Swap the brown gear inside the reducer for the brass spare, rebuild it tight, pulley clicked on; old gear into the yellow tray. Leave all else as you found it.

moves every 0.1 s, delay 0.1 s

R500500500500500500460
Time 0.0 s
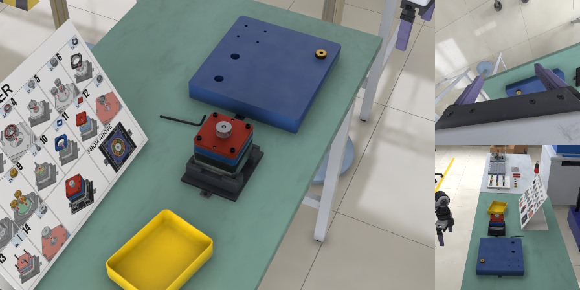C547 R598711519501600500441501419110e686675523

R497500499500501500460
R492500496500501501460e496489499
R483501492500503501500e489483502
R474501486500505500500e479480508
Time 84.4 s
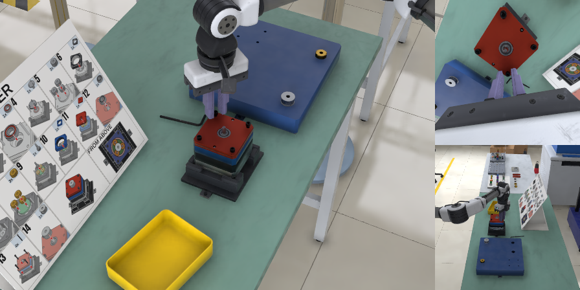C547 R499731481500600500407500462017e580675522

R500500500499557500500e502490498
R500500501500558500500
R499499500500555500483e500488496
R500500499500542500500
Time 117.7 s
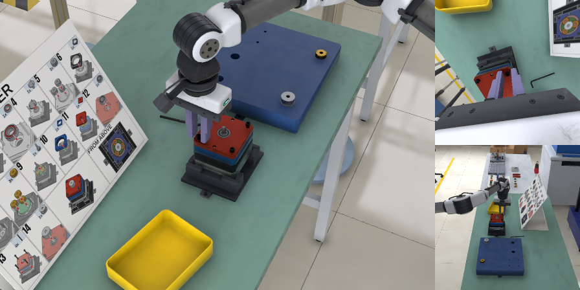C547 R491731465500600500419500559017e570670511

R500501500500461500500
R500500500500446500500e499508502
R500500501500443500500
R500500500500443500500e499508502
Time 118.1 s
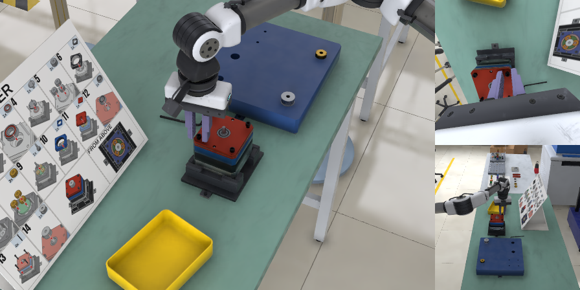C547 R491731465500600500402500519017e569672511

R500500500500443500500
R500500500500443500500e498509501
R500500500500443500500
R501500500500443501500e500506502
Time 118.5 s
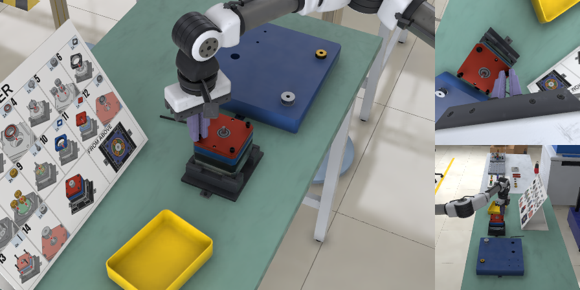C547 R491731465500600500419500442008e569675512

R501501500500443501500
R501501500500443500500e499507501
R501501501501443500500
R501501501501443500500e500505501
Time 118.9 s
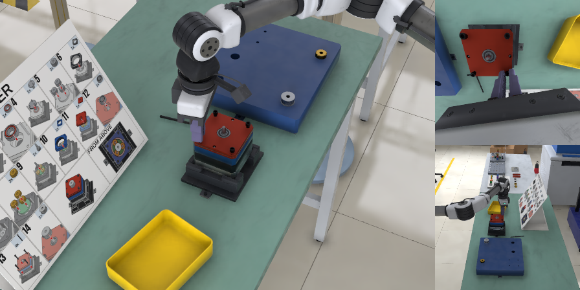C547 R491731465500600500487500401008e568679513

R501501501501443500500
R501501501501443500500e499504500
R501501501501443500500
R501501501501443500500e499504500
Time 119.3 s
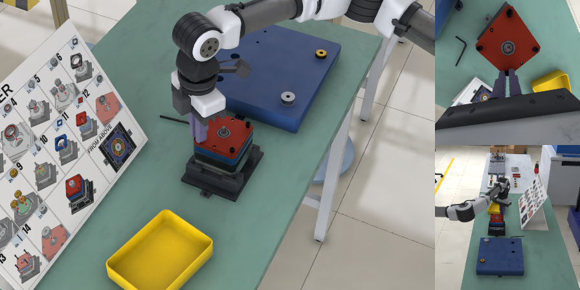C547 R491731465500600500563500422008e568681513

R501501502501443500500
R501501502500443500500e500505501
R501501502500443500500
R500501502501443501500e501501501
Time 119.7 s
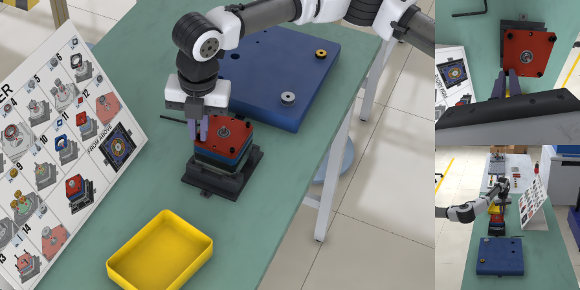C547 R491731465500600500600500493008e568683513

R500501502501443501500
R500501502500443501500
R500501502500443500500e499504500
R500501502500443501500
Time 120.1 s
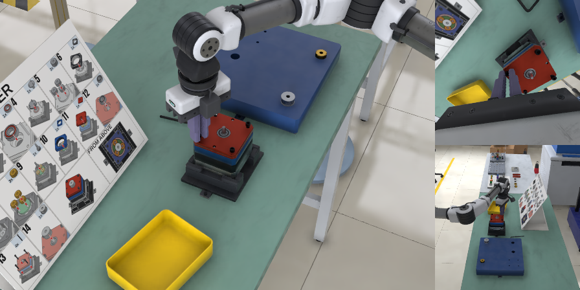C547 R491731465500600500573500568008e567685513

R500501502501443501500e501500501
R500501502501443501500
R500501501500446500510
R500501501500458500508e501502501
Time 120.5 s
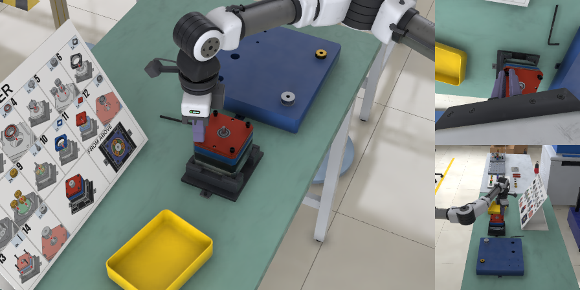C547 R491731465500600500490500600008e567687513

R500501501500473500500
R500501501500487500500
hold
hold
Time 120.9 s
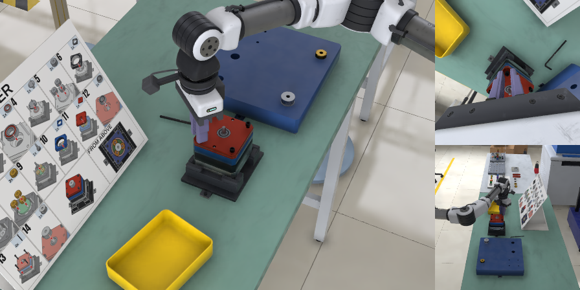C547 R491731465500600500458501591016e567687513

hold
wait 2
R499500500500522500500
R499500500500545500500e499497499
R500500500500556500500
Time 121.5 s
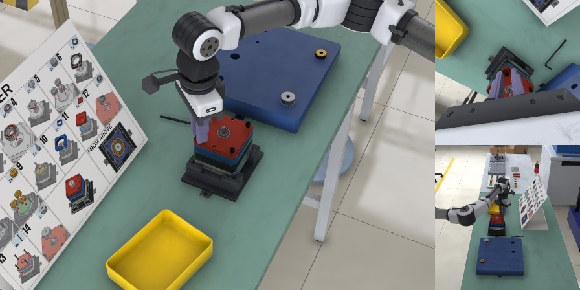C547 R491731466500600500467500594016e567687513

R501500500500557500500e500495500
R501500500500557499500
R500500500500557499500e500494499
R499500500500557500500
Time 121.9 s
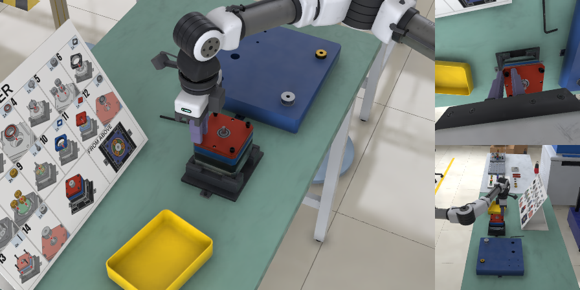C547 R491731466500600500546500589016e567686513

R500500500500557500500
R500500500500557499500e501497500
R500500500500557499500
R500499500500558500500e501493500
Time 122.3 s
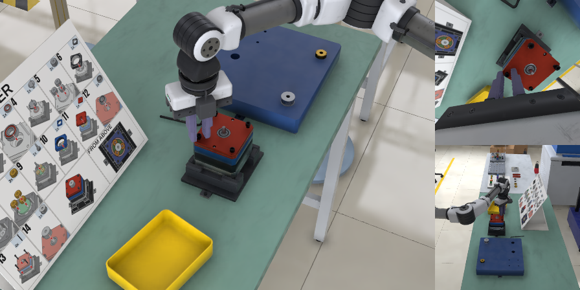C547 R491731466500600500598500518016e568684513

R500500500500557500500
R500500500500557500500e502492500
R500500499499557499500
R500500500499557499500
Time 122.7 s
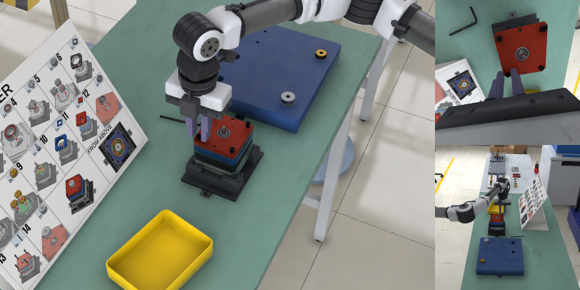C547 R491731465500600500580500440016e568681513

R500500500500557500500e500494499
R500500500500557500500
R500499500500557500500e501492499
R500500500499557499500
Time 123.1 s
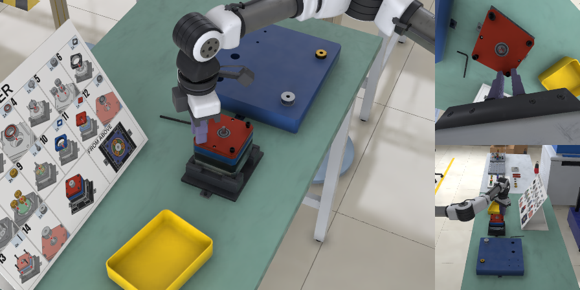C547 R491731465500600500521500402016e568680513

R500500500500557499500e502492499
R500500500500557500500
R500500500500557500500e502490499
R500500500499557500500
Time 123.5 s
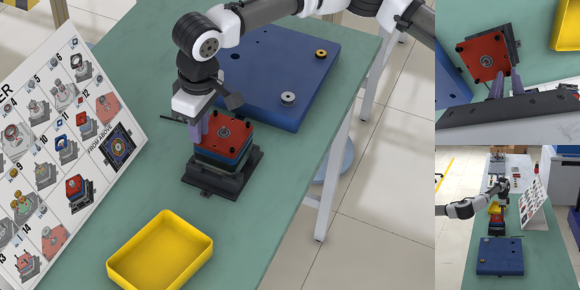C547 R491731466500600500435500424016e569676512

R500500500500558500500e501491498
R500500500500557500500
R500499499500557500500e501490497
R500500500499557499500
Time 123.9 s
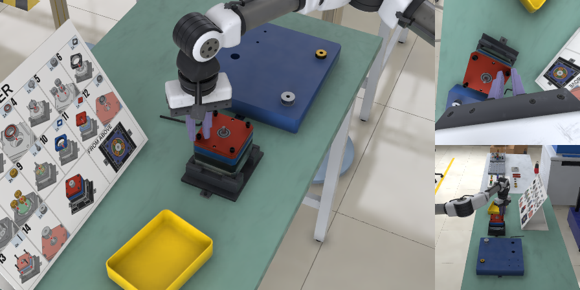C547 R491731465500600500400500495016e569673512

R499500500499555500483e501489497
R500500500500542500500
R500500500500524500500
R500500500500492500500
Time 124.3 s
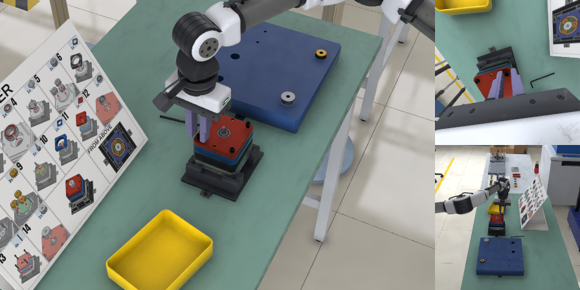C547 R491731466500600500417500556010e570670511

R500500500500463500500e499507502
R500500500500449500500
R500500500500446501500e499507502
R500500500500446501500
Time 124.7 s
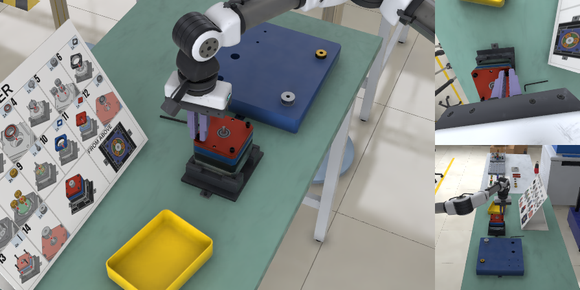C547 R491731466500600500401500513008e569673512

R500500500500446500500
R500500500500446500500e498508501
R500500500500446500500
R501500500500446500500e499506501
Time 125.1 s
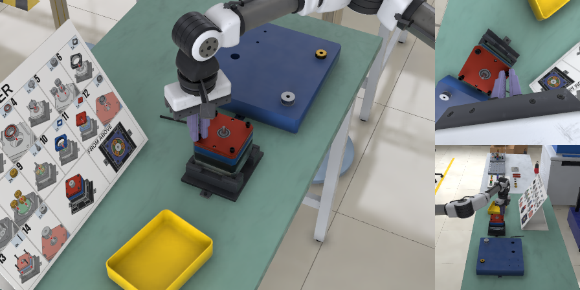C547 R491731465500600500420500440008e569676512

R501500500500446501500
R501500500500446501500e500506502
R501500500500447500500
R501500501501447500500e500505501
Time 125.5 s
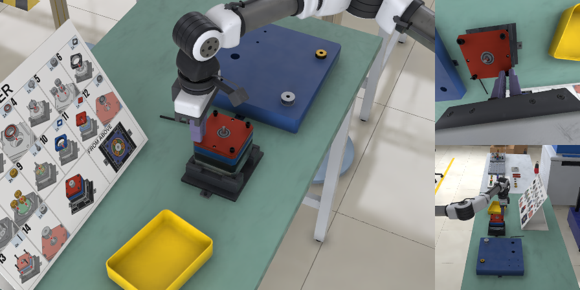C547 R491731465500600500485500401008e568679513

R501501501501446500500
R501501501501446500500e499504500
R501501501501446500500
R501501501501446500500e499504500
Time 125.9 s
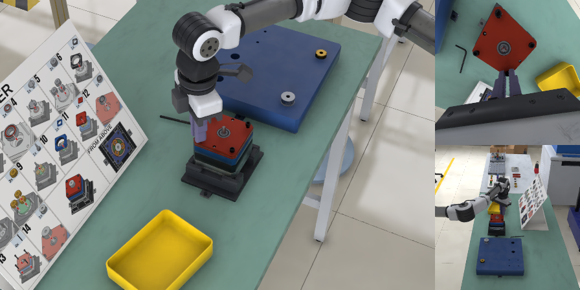C547 R491731465500600500550500413008e568681513

R501501501501446500500
R501501502501447500500e501502501
R501501502501447500500
R501500502501446500500
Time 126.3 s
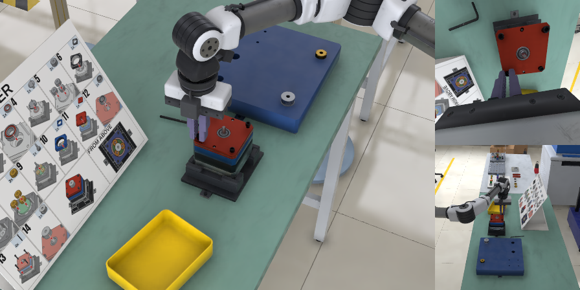C547 R491731465500600500596500472008e568683513

R500500502500446500500e501502501
R500500501500446500500
R500499502501449501500
R500499502501460501500
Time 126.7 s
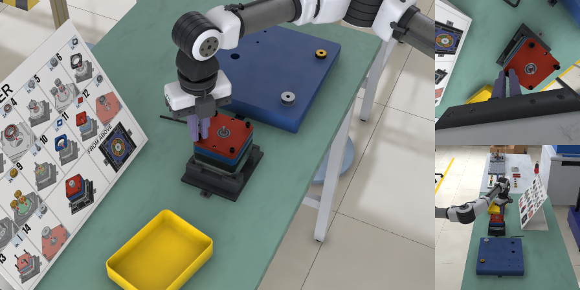C547 R491731465500600500583500555008e567685513

R500499501500474500500e500499500
R500499501500487500500
hold
hold
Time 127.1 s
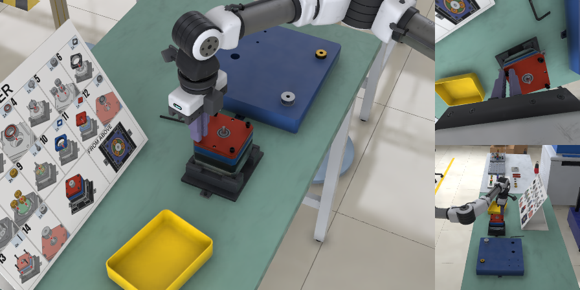C547 R491730465500600500561500580008e567685513

R500501501500500500510
R500502501500500500509
hold
R500500501500502500500
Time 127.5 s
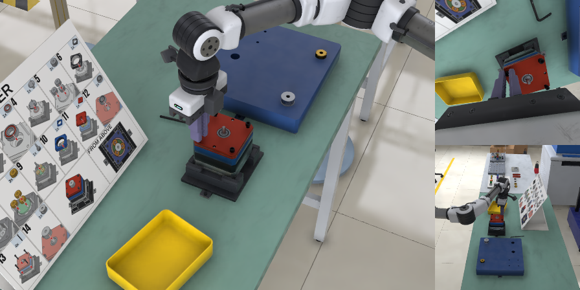C547 R491731465500600500560500580011e567685513

R500499500500508500500
R500497500500516500500
R500495500500529500500
R500492500500542500500e499492498
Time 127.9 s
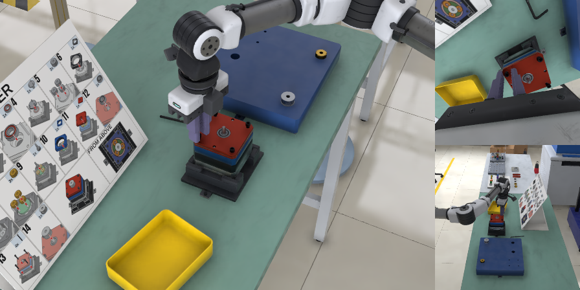C547 R491730466500600500572500569017e568685513

R501489499500551499500e501487498
R503487498500554499500e502487499
R506487496500556499500e503488500
R509488495500556500500e505488502
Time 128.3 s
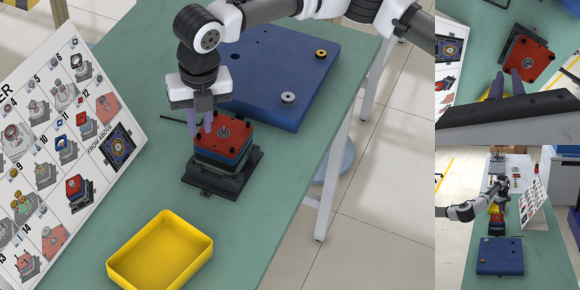C547 R492725465500600500600500504017e568680513

R513491494500556500500e507489504
R515493493500556500500e508489505
R517496492499557499500e508489505
R517499491499557499500e509489505
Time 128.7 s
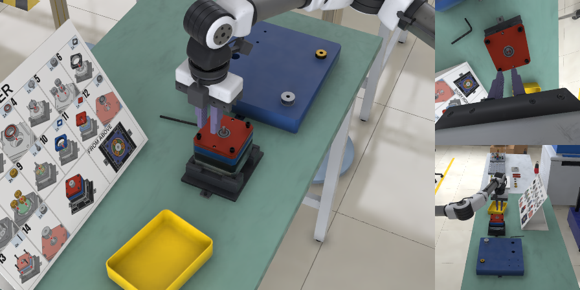C547 R497722462499600500572501431017e571675515

R516502491499556499500e508490504
R514503493500556500500e508490504
R512506494500556499500e507491503
R510510495499556499500e505490501
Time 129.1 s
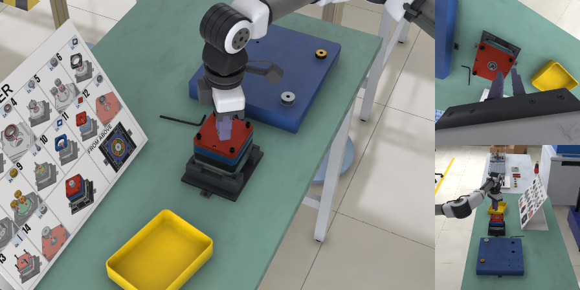C547 R503723459500600500510500401017e574672516

R507512496499557499500e505491501
R505511498500557500500e504492500
R503510498500556500500e503492499
R501509499500556500500e500503501
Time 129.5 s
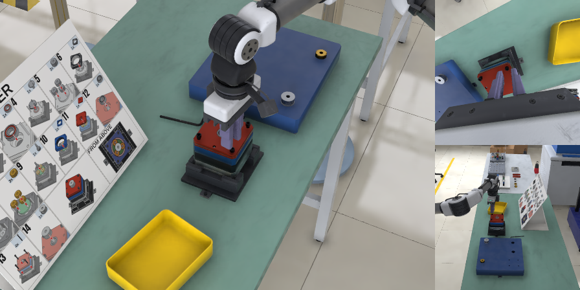C547 R506727458500600500435500424017e576668516

R500507500499556500500e499506502
R500507500499556500500e500502501
R500506500500554500500e501492498
R500505499500549499500e501489496
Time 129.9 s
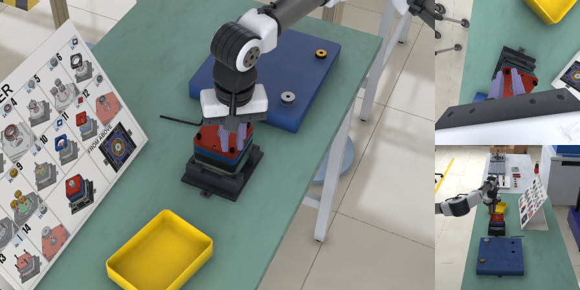C547 R506730458500600500400500494017e576668517

R500502500500537500500
R500501501500524500483
R500500500500511500500
hold
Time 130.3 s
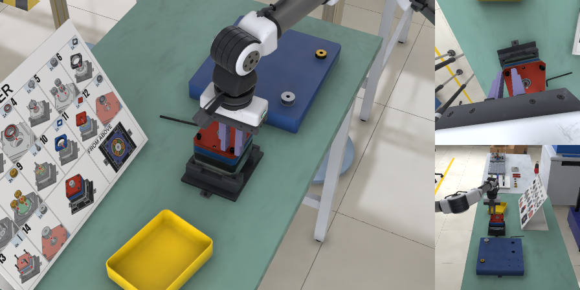C547 R507732458500600500413500549015e577665515

hold
hold
hold
R500500500500478500500
R500500500500455500500e499511504
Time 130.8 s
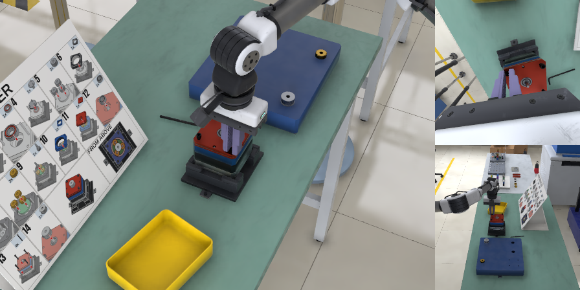C547 R507732458500600500413500550008e576665515

R500500500500444500500
R500500500500444501500e498513504
R500500500500444501500
R500501500500444500500e498512503
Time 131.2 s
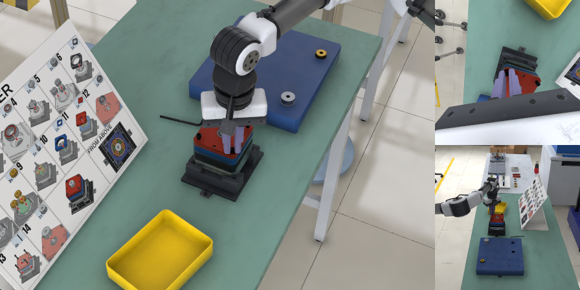C547 R507732458500600501404500472008e575671517

R500501500500443500500
R500501500500443500500e499509502
R500501500500444500500
R500501500500444500500
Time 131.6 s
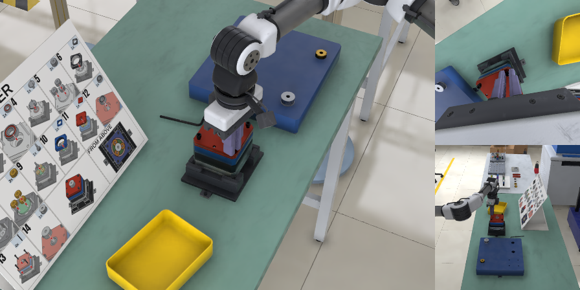C547 R507732458500600500454500411008e575676518

R500501500500443500500e499510502
R500501500500443500500
R500501500500444500500e499508501
R500501500500444500500
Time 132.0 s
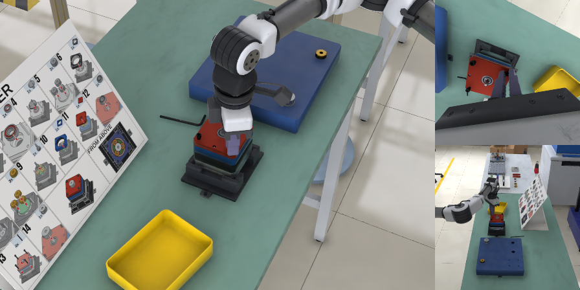C547 R507731458500600500533500406008e574680518

R500501500500443500500e499508501
R500501500500443501500
R500501501500444501500e499508501
R500501501500444500500
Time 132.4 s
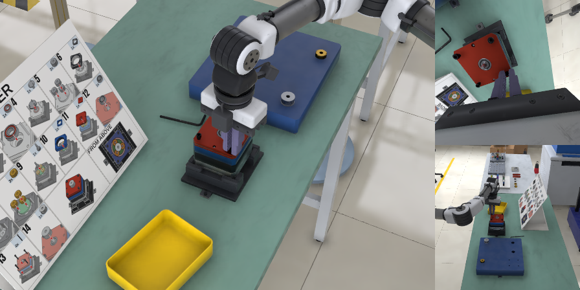C547 R507731458500600500587500450008e573683519

R500501500500444500500e499505500
R500501500500443500500
R500501500500443501500e499506500
R500501501500444501500
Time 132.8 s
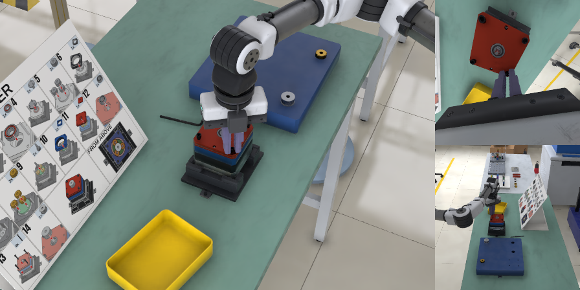C547 R507731458500600500596500528008e573685519

R500501501500444501500e499506500
R500501501500443501500
R500501500500443501500e500502500
R500501500500444500500
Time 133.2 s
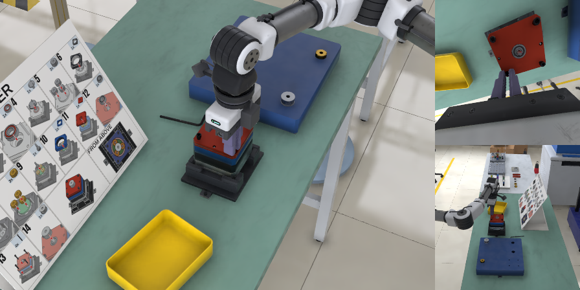C547 R507731458500600500537500593008e572688518

R500501501500444500500
R500501501500446500510e499505500
R500501501500458501509
R500501500500473501500
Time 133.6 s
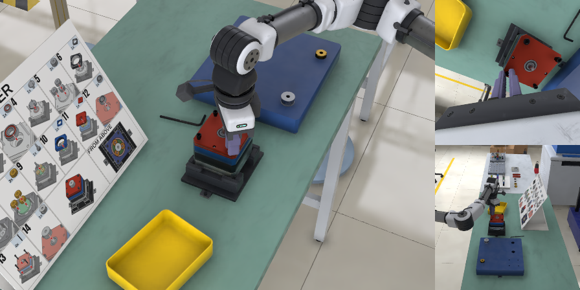C547 R507731458500600500469500595008e572690518

R500501500500487500500
hold
hold
R500500500500500500500
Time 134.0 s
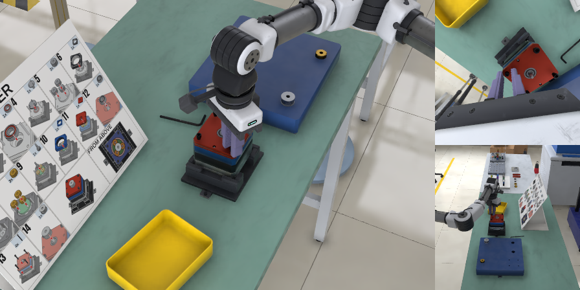C547 R507732458500600500446500584017e572691518

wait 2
R500500500500522500500e501495500
R500500500500545500500
R500499500500556500500
R500499500499556500500e501496501
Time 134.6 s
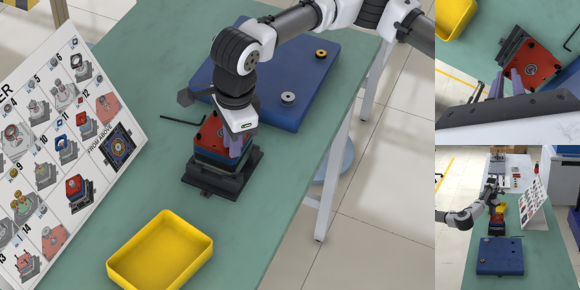C547 R507732458500600500474500596017e572690518

R500500500500556499500
R500500500500557499500e501492500
R500501500500557500500
R500500500500556500500e502494501
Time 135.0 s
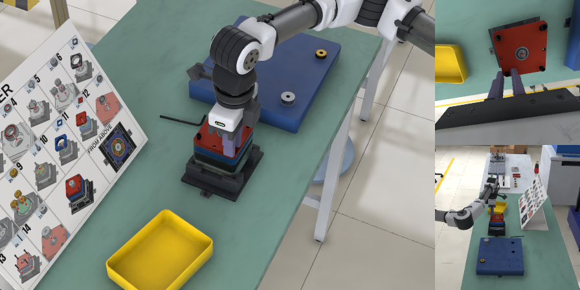C547 R507732458500600500551500586017e572688518

R500500500500556500500
R500500500500557500500e501493500
R500500500500557499500
R500500500499556499500e502491500
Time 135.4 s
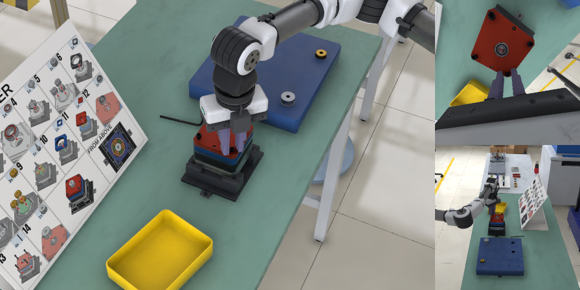C547 R507732458500600500598500522017e573685519

R500500500500556500500
R500500500500556500500
R500499500500556500500e501494500
R500500500500557499500e502491500
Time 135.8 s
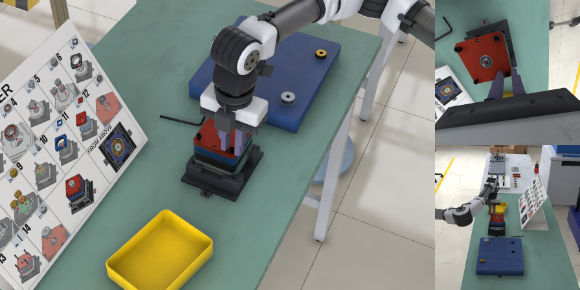C547 R507732458500600500583500445017e573683519

R500500500500557499500
R500500500499556500500e502490499
R500500500499556500500
R500500500500557500500e502489499
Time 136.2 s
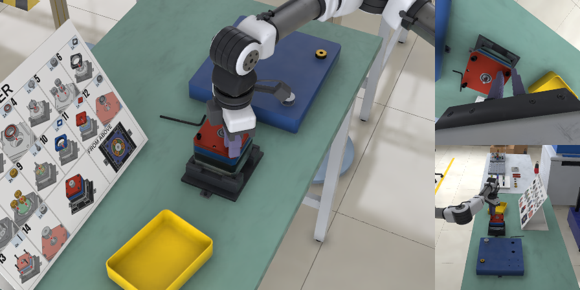C547 R506732458500600500508500400017e575678518

R500500499500557500500
R500499500500556500500e502488498
R500500500499556499500
R499500500499556500500e502487497
